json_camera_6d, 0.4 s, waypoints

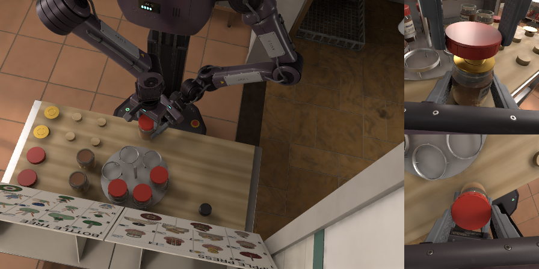R -181 -49 1365, -13 43 90, -82 -55 14, 59. L -190 -21 1432, -75 66 -4, -64 -72 25, 57. Base. Camera 2227, 13 -42 -90
{"right": {"position": [-0.181, -0.049, 1.365], "rotation": [-0.555, 0.718, -0.420, -0.822, -0.551, 0.145], "gripper": 0.059}, "left": {"position": [-0.190, -0.021, 1.432], "rotation": [-0.136, -0.212, -0.968, -0.642, -0.725, 0.249], "gripper": 0.057}, "base": [0.000, 0.000, 0.000]}

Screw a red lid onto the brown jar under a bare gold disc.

{"right": {"position": [-0.182, -0.049, 1.366], "rotation": [-0.556, 0.718, -0.419, -0.822, -0.551, 0.145], "gripper": 0.045}, "left": {"position": [-0.191, -0.021, 1.432], "rotation": [-0.136, -0.214, -0.967, -0.641, -0.725, 0.250], "gripper": 0.044}, "base": [0.000, 0.000, 0.000]}
